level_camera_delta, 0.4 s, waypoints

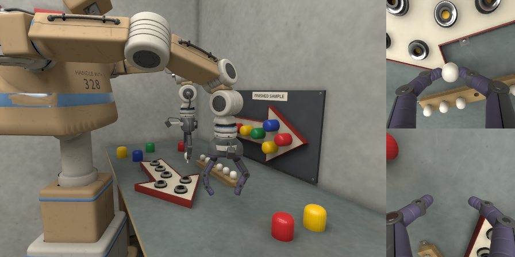R 85 267 605, 0 100 0, -100 0 1, 54, tips 0 -35 146, 0 35 147. L -20 248 890, 0 100 0, -17 0 99, 20, tips 0 19 146, 0 -18 146. Base. Camera 351, 0 16 99, 100 0 0

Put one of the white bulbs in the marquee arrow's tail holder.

R501499500500501500501i500500500 L460499466500420500485t500490497i500515495 B500500500
